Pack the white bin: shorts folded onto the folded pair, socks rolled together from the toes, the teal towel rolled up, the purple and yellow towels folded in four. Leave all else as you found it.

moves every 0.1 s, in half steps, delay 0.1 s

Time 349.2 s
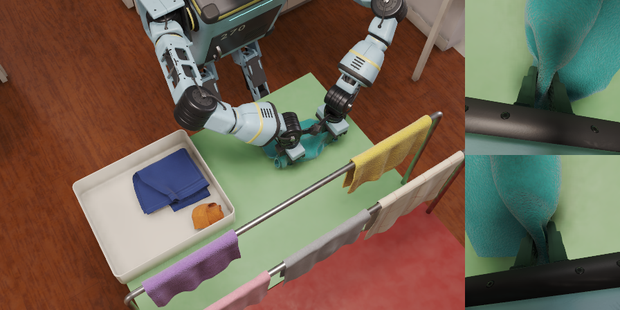C560 R531891466508599506553501415014e460796453 L560891484492599494448501585017e602795541

R499498497495500496500 L500498500497500497500
R500496496488500492500 L503496499490500493500e507498508
R498494495481500489500 L503492499483500490500e512500512
R500494496477500488500e490486498 L503492499479500488505e510494511
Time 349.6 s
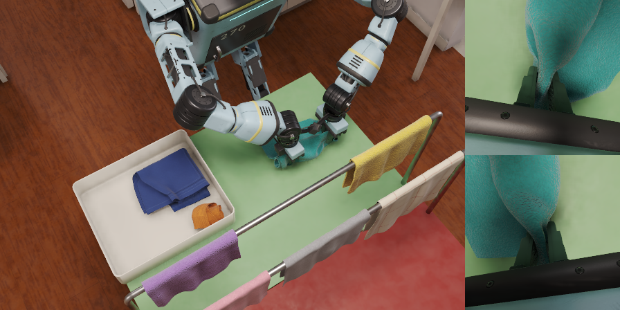C560 R531891465511599502553496415014e459795453 L561891484494599490448505585017e602795541

R501492494475500487500e485498495 L506490496476500485500
R501492492476500485500e486500496 L507490494476500485500
R500494491474500484500 L504492495476500485500
R501492492473500486505 L506494496476500485505
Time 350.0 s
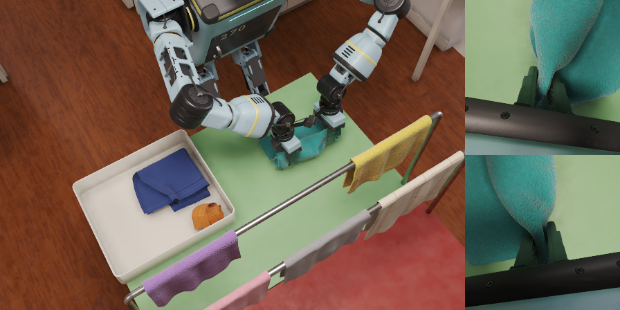C560 R531889465522596485551476417014e457793453 L561889483504596474449524583016e604793543

R501494492473500486500 L506496496476500485500
R501496492473500486500 L506494496474500484500
R500496491473500486500 L506494496474500484500
R500494491474500484500 L506494496474500484500
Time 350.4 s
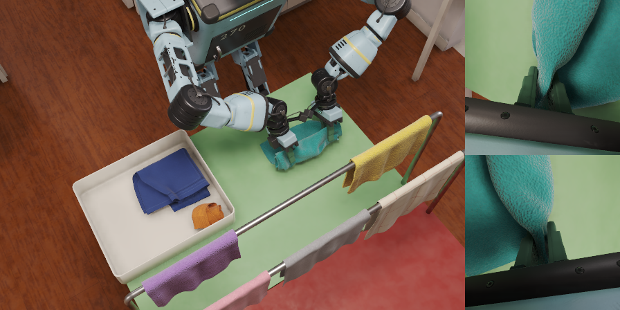C560 R531888463532589467547455424014e456794452 L562888482514589457453544576016e605795544

R501492492474500484500 L506494496475500482500
R501494492473500486500e496532498 L508494497475498482500e505542509
R501494492473500486500e492544499 L508494497476498485500
R501496494473500486500e496542500 L508494497474500484500
